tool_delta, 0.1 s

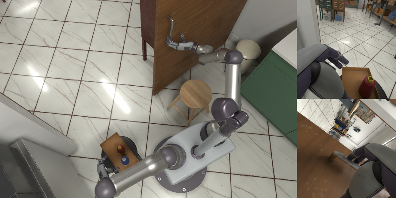R 191 1238 1018, -50 1 87, -87 0 -50, 103, tips 17 -7 137, 28 114 137, 5 111 138, -17 112 133. L -253 1507 172, 38 77 51, 80 -1 -60, 99, tips 17 7 137, 28 -109 138, 6 -109 138, -17 -110 134. Camera 2189, 0 92 40, 100 0 0

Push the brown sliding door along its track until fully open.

R499482502502500499485t500500500i497466504m500499500r500497501 L501500500500500500500t500500500i500500500m500499500r500500500
